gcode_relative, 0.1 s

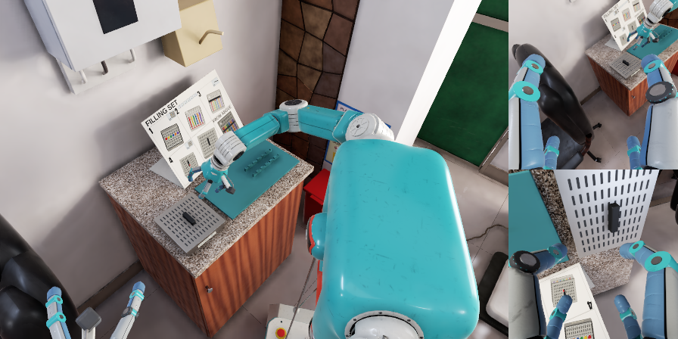R 505 -239 928, 45 0 -89, 89 7 45, 80, tips 0 -46 123, 46 0 123, 0 47 123, -47 0 123. L 442 330 1300, 47 -71 -52, -62 -69 38, 126, tips 0 73 123, 73 0 123, 0 -73 123, -73 0 123. Base. Camera 202 442 1792, 13 -66 -74, -98 -21 1

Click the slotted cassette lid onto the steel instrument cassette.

T1 G91 G1 X-9.7 Y-11.6 Z8.6 A0.6 B-3.7 C-0.9 S80.0
